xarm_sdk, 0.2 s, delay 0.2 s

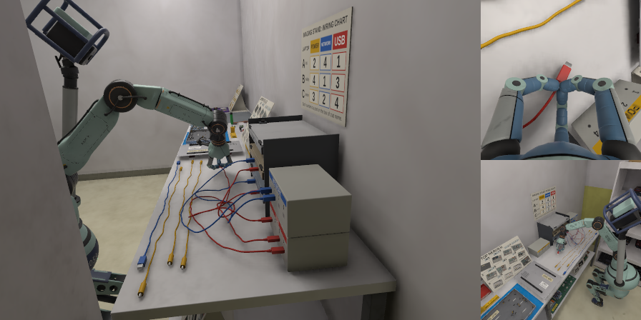R 543 243 34, -2 50 -87, 84 48 25, 2, tips 0 -11 133, 7 3 131, -6 6 132. Base. Camera 536 -974 448, 8 95 -31, 99 -10 -6
arm.set_servo_cartesian([543.1, 243.1, 34.5, 163.7, -25.4, 127.0])
arm.set_gripper_position(11)
arm.move_thumb(0.0, -11.4, 133.1)
arm.move_index(6.7, 2.7, 131.1)
arm.move_middle(-5.9, 5.8, 132.4)
base.move(0.0, 0.0, 0.0)

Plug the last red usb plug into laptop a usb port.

arm.set_servo_cartesian([542.8, 243.0, 13.4, 163.6, -25.4, 127.0])
arm.set_gripper_position(0)
arm.move_thumb(0.0, -7.9, 130.9)
arm.move_index(4.1, 2.2, 129.4)
arm.move_middle(-2.7, 1.4, 129.5)
